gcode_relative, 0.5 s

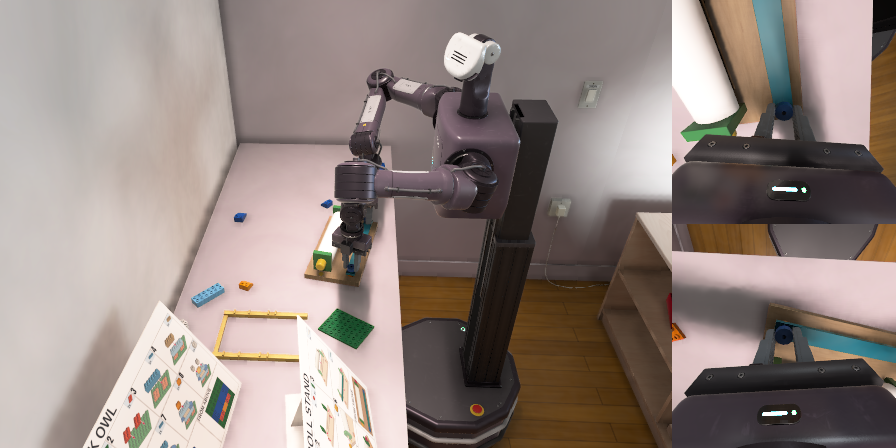R 318 -170 55, 0 0 -100, -13 99 0, 25. L 367 81 55, 0 0 -100, -91 41 0, 25. Base. Camera 338 1364 1177, 5 -80 -60, -100 -5 -1

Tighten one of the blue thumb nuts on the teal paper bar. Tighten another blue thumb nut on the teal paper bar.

T1 G91 G1 X0.5 Y-0.4 Z-0.1 A0.0 B-0.1 C9.3 S36.0
T2 G91 G1 X0.0 Y0.0 Z0.0 A0.0 B0.0 C0.0 S14.6
